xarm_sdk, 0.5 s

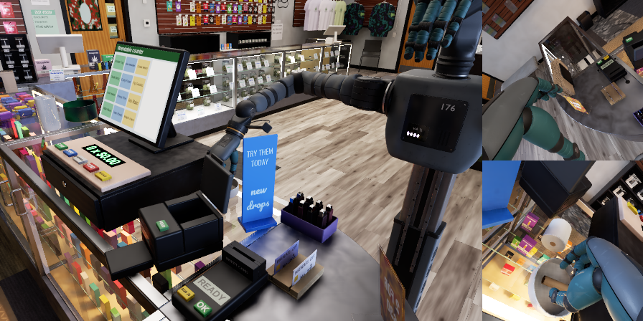R 373 -458 49, 0 0 -100, 100 0 0, 22, tips 15 22 124, 15 73 125, 6 44 74, -10 40 66, -21 39 59. L 324 -4 461, 0 0 -100, -100 0 0, 96, tips 15 12 123, 21 -106 124, 4 -106 125, -13 -107 122, -28 -104 102. Camera 979 170 517, -67 -62 -42, -68 73 2
right.set_servo_cartesian([372.5, -458.1, 49.4, 179.9, 0.0, 90.0])
right.set_gripper_position(192)
right.move_thumb(15.2, 21.5, 124.0)
right.move_index(15.2, 72.6, 125.3)
right.move_middle(6.3, 43.9, 74.1)
right.move_ring(-9.7, 39.9, 66.0)
right.move_little(-21.1, 39.2, 59.4)
left.set_servo_cartesian([324.0, -3.8, 461.3, 179.9, 0.1, -90.0])
left.set_gripper_position(850)
left.move_thumb(15.0, 12.0, 123.1)
left.move_index(21.1, -105.6, 124.2)
left.move_middle(4.0, -106.2, 125.3)
left.move_ring(-12.6, -106.9, 121.5)
left.move_little(-28.2, -104.4, 102.2)

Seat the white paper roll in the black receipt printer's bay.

right.set_servo_cartesian([400.0, -448.9, 103.1, 179.9, -0.1, 90.8])
right.set_gripper_position(421)
right.move_thumb(15.2, 4.3, 124.0)
right.move_index(15.2, 89.1, 125.4)
right.move_middle(6.2, 43.9, 73.8)
right.move_ring(-9.7, 39.9, 65.4)
right.move_little(-21.0, 39.3, 59.8)
